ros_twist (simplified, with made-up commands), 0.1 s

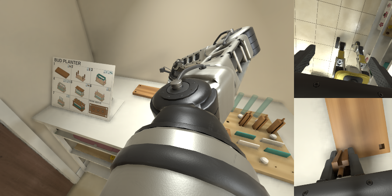R 144 -693 908, 31 -1 -95, -3 -100 0, 22. L 366 171 1254, 0 0 -100, 0 -100 0, 110. Base. Head -72 38. Camera 67 -82 1348, 25 -75 -62, -95 -31 0

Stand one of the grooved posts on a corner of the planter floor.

right_twist: {linear: {x: -0.024, y: 0.116, z: 0.009}, angular: {x: -0.05, y: -0.02, z: 0.16}}
right_gripper: {position: 0.000}
left_twist: {linear: {x: 0.000, y: 0.000, z: 0.000}, angular: {x: 0.00, y: 0.00, z: 0.00}}
left_gripper: {position: 0.110}
cmd_vel: {linear: {x: 0.000, y: 0.000}, angular: {z: 0.00}}
head: {pan: 0.00, tilt: 0.00}
